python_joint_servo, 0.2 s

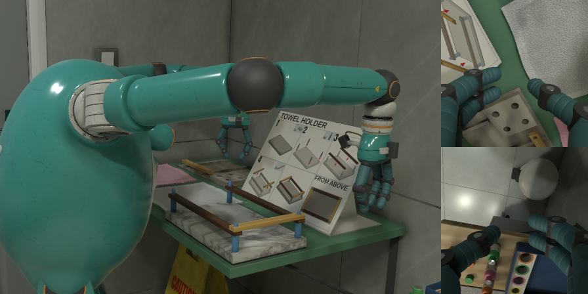R joints 95 75 -85 77 104 -86 -9, 524 -396 179, 1 0 -100, 87 50 1, 29, tips 0 -24 145, 12 23 146, -12 23 146. L joints 78 70 -62 104 93 -91 37, 451 266 134, -1 -1 -100, -97 25 1, 28, tips 0 23 145, 12 -22 147, -12 -22 146. Torso joints 483. Base. Camera -77 -1309 507, 29 94 -21, 96 -29 3
right.servo_j([1.661, 1.311, -1.486, 1.338, 1.818, -1.501, -0.156])
right.gripper.move(0.029)
right.move_thumb(0.000, -0.024, 0.145)
right.move_index(0.012, 0.023, 0.146)
right.move_middle(-0.012, 0.023, 0.146)
left.servo_j([1.355, 1.226, -1.082, 1.816, 1.622, -1.593, 0.638])
left.gripper.move(0.028)
left.move_thumb(0.000, 0.023, 0.145)
left.move_index(0.012, -0.022, 0.147)
left.move_middle(-0.012, -0.022, 0.146)
torso.move(0.483)
base.move(0.000, 0.000, 0.000)

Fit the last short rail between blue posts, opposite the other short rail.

right.servo_j([1.660, 1.309, -1.487, 1.336, 1.818, -1.500, -0.158])
right.gripper.move(0.030)
left.servo_j([1.318, 1.298, -1.069, 1.729, 1.627, -1.588, 0.590])
left.gripper.move(0.027)
